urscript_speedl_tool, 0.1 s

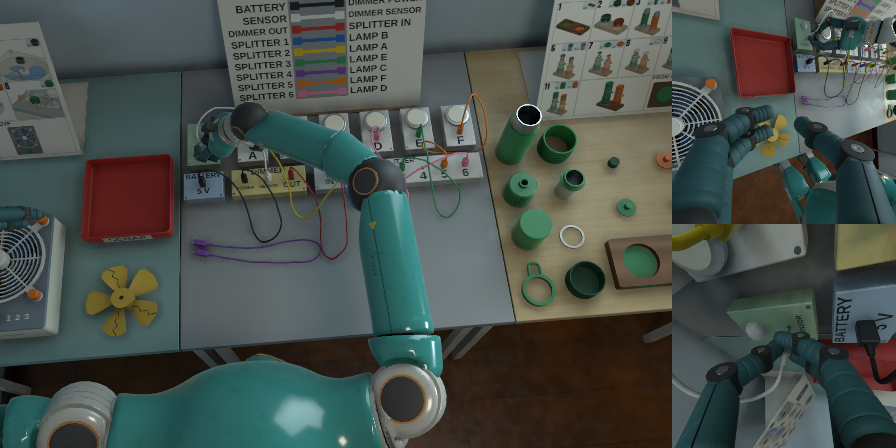R -278 1207 669, -52 81 26, -17 19 -97, 0, tips 0 -9 145, 12 -2 144, -12 12 148. L -518 993 413, 45 82 36, 89 -45 -8, 21, tips 0 19 146, 12 -18 146, -12 -19 147. Base. Camera 1270, 0 93 37, 100 0 0

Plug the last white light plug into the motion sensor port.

speedl(in_tool([0.010, 0.005, 0.015, 0.00, 0.00, 0.00]), a=5) # right
rq_move(255) # right
set_thumb([0.000, 0.000, 0.000]) # right
set_index([0.000, 0.000, 0.000]) # right
set_middle([0.000, 0.000, 0.000]) # right
speedl(in_tool([0.000, 0.000, 0.000, 0.00, 0.00, 0.00]), a=5) # left
rq_move(214) # left
set_thumb([0.000, 0.000, 0.000]) # left
set_index([0.000, 0.000, 0.000]) # left
set_middle([0.000, 0.000, 0.000]) # left
set_base([0.000, 0.000, 0.00])
